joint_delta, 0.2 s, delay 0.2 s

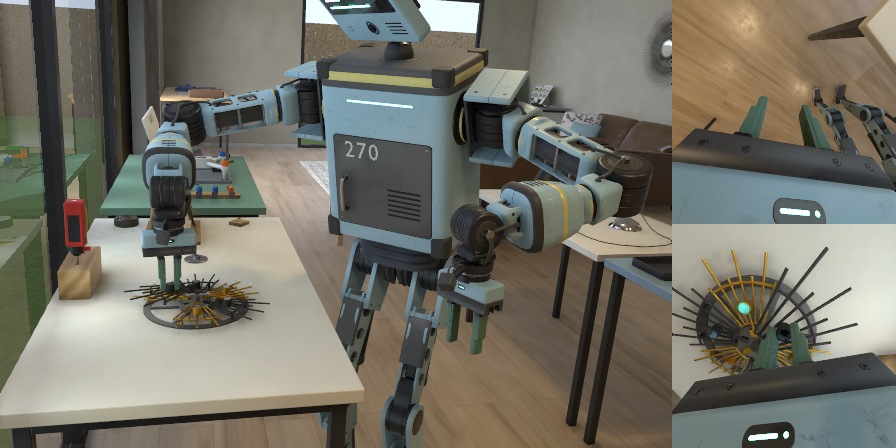R joints 89 45 -100 87 -99 70 -8, 496 -288 79, 0 1 -100, 79 -61 0, 18. L joints 74 64 -79 106 74 -80 -159, 418 363 112, 0 1 -100, -36 -93 0, 45. Torso joints 498. Base. Camera 1413 693 598, -82 -50 -27, -53 84 5

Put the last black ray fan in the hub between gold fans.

R472500496469492471468482 L500500500501500499501500 B500500500
